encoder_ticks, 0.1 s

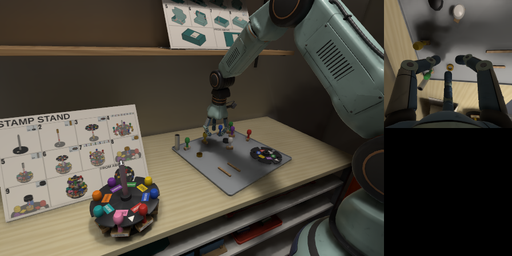R joints 13 35 94 -4 36 -151, 557 -150 118, 16 -10 -98, -77 62 -19, 35, tips 0 -25 146, 22 12 146, -22 13 147. Torso joints 308. Base. Camera 21 451 493, 69 -60 -41, -65 -76 3
2200,2445,3117,2001,2455,326,35,0,-25,146,22,12,146,-22,13,147,308,0,0,2048

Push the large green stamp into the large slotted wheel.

2253,2492,3034,2018,2474,294,35,0,-26,146,22,13,146,-21,12,147,308,0,0,2048
